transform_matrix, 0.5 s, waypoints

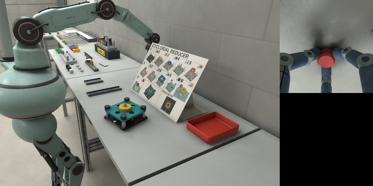R 642 -157 817, 0 0 -100, -99 -13 0, 23, tips 0 -20 146, 16 10 146, -17 10 146. Base. Camera -309 -1064 1305, 62 66 -42, 73 -68 0
matrix: 0.130 -0.991 0.002 0.642 -0.991 -0.130 -0.005 -0.157 0.005 -0.001 -1.000 0.817; gripper: 0.023; thumb: 0.000 -0.020 0.146; index: 0.016 0.010 0.146; middle: -0.017 0.010 0.146
base: 0.000 0.000 0.000

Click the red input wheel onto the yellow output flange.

matrix: 0.130 -0.991 0.002 0.624 -0.991 -0.130 -0.005 -0.152 0.005 -0.001 -1.000 0.864; gripper: 0.008; thumb: 0.000 -0.002 0.138; index: -0.005 -0.004 0.133; middle: 0.005 -0.003 0.133
